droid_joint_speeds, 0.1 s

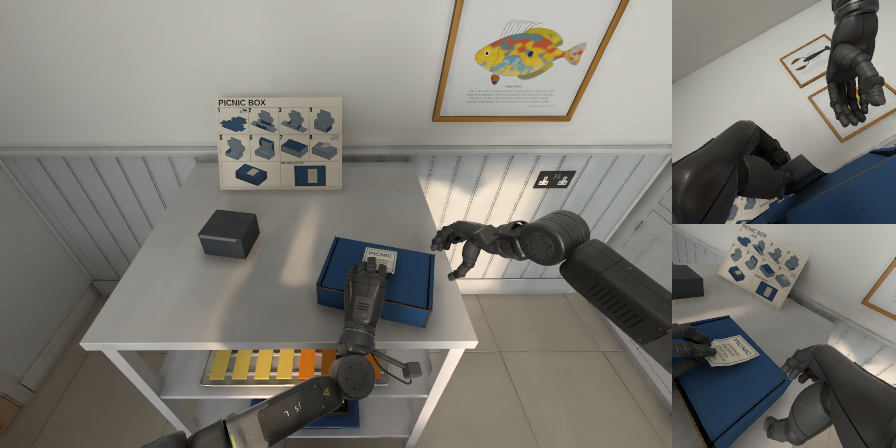R joints 50 45 -50 93 64 -53 24, 554 -179 994, 1 32 -95, 95 29 11, 62, tips 15 12 124, 21 89 125, 4 89 125, -12 90 121, -27 95 107. L joints 22 8 -60 81 -93 -52 111, 535 -40 970, 93 -15 -33, -33 2 -94, 0, tips 15 -44 123, 21 -53 126, 2 -53 125, -12 -44 119, -28 -50 109. Torso joints 389. Base. Head 6 41. Camera 76 6 1490, 76 7 -65, 10 -100 0

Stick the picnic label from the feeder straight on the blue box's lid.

[0.34, -0.36, -0.20, -0.41, 0.16, -0.18, -0.91, 0.43, 0.000, 0.000, 0.000, 0.000, -0.013, 0.000, 0.000, -0.016, 0.000, 0.000, -0.029, 0.000, 0.000, 0.000, 0.000, 0.00, 0.00, 0.00, 0.00, 0.00, 0.00, 0.00, 1.00, 0.000, 0.000, 0.000, 0.000, 0.000, 0.000, 0.000, 0.000, 0.000, 0.000, 0.000, 0.000, 0.000, 0.000, 0.000, 0.000, 0.000, 0.000, 0.00, 0.00, 0.00]
